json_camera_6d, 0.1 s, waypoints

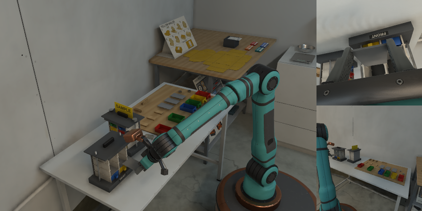R -74 288 1397, -44 55 70, -60 40 -69, 58. Base. Camera 1045, -2 -88 -48
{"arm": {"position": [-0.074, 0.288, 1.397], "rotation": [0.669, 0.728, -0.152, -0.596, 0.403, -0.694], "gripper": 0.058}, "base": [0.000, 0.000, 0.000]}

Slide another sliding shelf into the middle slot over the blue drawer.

{"arm": {"position": [-0.103, 0.304, 1.363], "rotation": [0.699, 0.705, -0.119, -0.541, 0.414, -0.732], "gripper": 0.049}, "base": [-0.001, 0.001, 0.000]}
